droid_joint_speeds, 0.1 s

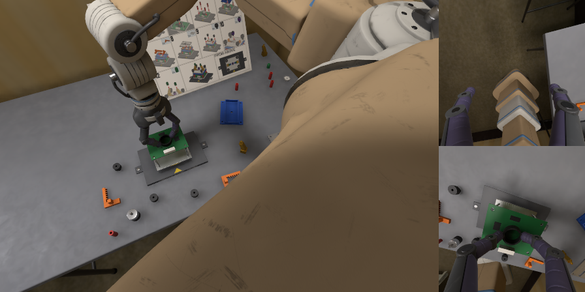R joints 97 27 -114 102 -68 4 -92, 367 -216 116, -5 1 -100, -24 -97 0, 29, tips 0 -23 146, 0 23 146. L joints 136 61 -137 126 -73 12 -73, 301 395 216, 0 0 -100, 75 -66 0, 126, tips 0 75 146, 0 -74 147. Torso joints 514. Base. Head -54 60. Camera 60 -53 616, 29 -41 -87, -81 -59 0

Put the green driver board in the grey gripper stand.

[-0.05, -0.02, -0.02, -0.04, 0.03, -0.03, -0.03, 0.89, 0.000, 0.000, 0.000, 0.000, 0.000, 0.000, 0.00, 0.00, 0.00, 0.00, 0.00, 0.00, 0.00, 0.00, 0.000, 0.000, 0.000, 0.000, 0.000, 0.000, 0.000, 0.000, 0.000, 0.00, 0.00, 0.00]
